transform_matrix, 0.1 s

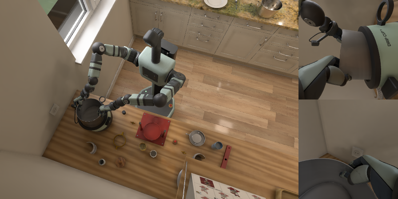R 640 -312 237, 61 33 -72, 42 -91 -7, 0, tips 20 33 104, 19 41 103, 5 41 103, -8 36 47. L 589 -130 243, 70 -1 -72, -31 90 -32, 0, tips 3 -38 101, 20 -42 104, 6 -46 104, -8 -37 47. Base. Camera 728 385 1527, -32 -20 -93, -54 84 0
right matrix: 0.677 0.416 0.607 0.640 0.261 -0.907 0.331 -0.312 0.688 -0.066 -0.723 0.237; gripper: 0.000; thumb: 0.020 0.033 0.104; index: 0.019 0.041 0.103; middle: 0.005 0.041 0.103; ring: -0.008 0.036 0.047
left matrix: -0.645 -0.311 0.698 0.589 -0.445 0.895 -0.013 -0.130 -0.621 -0.319 -0.716 0.243; gripper: 0.000; thumb: 0.003 -0.038 0.101; index: 0.020 -0.042 0.104; middle: 0.006 -0.046 0.104; ring: -0.008 -0.037 0.047
base: 0.000 0.000 0.000

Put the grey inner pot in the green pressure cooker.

right matrix: 0.653 0.419 0.631 0.635 0.250 -0.906 0.342 -0.312 0.715 -0.065 -0.696 0.225; thumb: 0.024 0.081 0.060; index: 0.014 0.018 0.088; middle: 0.003 0.020 0.087; ring: -0.008 0.037 0.047
left matrix: -0.633 -0.295 0.716 0.583 -0.428 0.904 -0.006 -0.130 -0.645 -0.310 -0.698 0.226; thumb: 0.023 -0.081 0.061; index: 0.012 -0.017 0.087; middle: 0.003 -0.023 0.087; ring: -0.009 -0.036 0.047
